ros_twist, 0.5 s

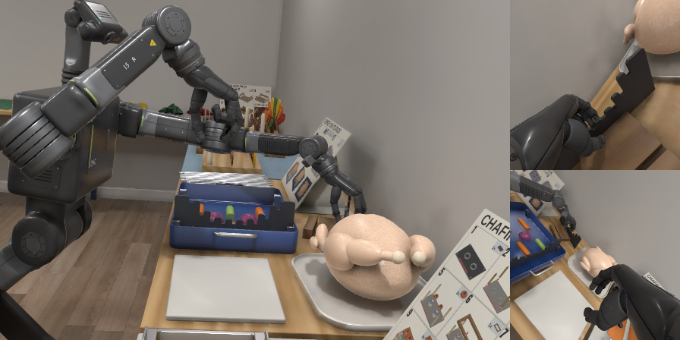R 421 -293 1181, 0 1 -100, 90 43 0, 32, tips 15 23 124, 24 70 125, 7 70 125, -10 41 66, -22 39 59. L 747 139 911, 8 -7 -99, -94 33 -10, 24, tips 15 -27 125, 21 -66 125, 4 -67 126, -12 -66 121, -28 -69 109. Base. Camera 574 -1347 1349, -6 98 -21, 99 8 8

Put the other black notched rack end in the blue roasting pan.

right_twist: {linear: {x: 0.000, y: 0.000, z: 0.000}, angular: {x: 0.00, y: 0.00, z: 0.00}}
right_gripper: {position: 0.032}
right_thumb: {thumb_x: 0.000, thumb_y: 0.000, thumb_z: 0.000}
right_index: {index_x: 0.000, index_y: 0.000, index_z: 0.000}
right_middle: {middle_x: 0.000, middle_y: 0.000, middle_z: 0.000}
right_ring: {ring_x: 0.000, ring_y: 0.000, ring_z: 0.000}
right_little: {little_x: 0.000, little_y: 0.000, little_z: 0.000}
left_twist: {linear: {x: 0.001, y: -0.001, z: -0.005}, angular: {x: 0.00, y: 0.00, z: 0.00}}
left_gripper: {position: 0.017}
left_thumb: {thumb_x: 0.000, thumb_y: -0.013, thumb_z: 0.000}
left_index: {index_x: 0.000, index_y: 0.008, index_z: 0.000}
left_middle: {middle_x: 0.000, middle_y: 0.009, middle_z: 0.000}
left_ring: {ring_x: 0.000, ring_y: 0.008, ring_z: 0.000}
left_little: {little_x: 0.000, little_y: 0.008, little_z: 0.000}
cmd_vel: {linear: {x: 0.000, y: 0.000}, angular: {z: 0.000}}
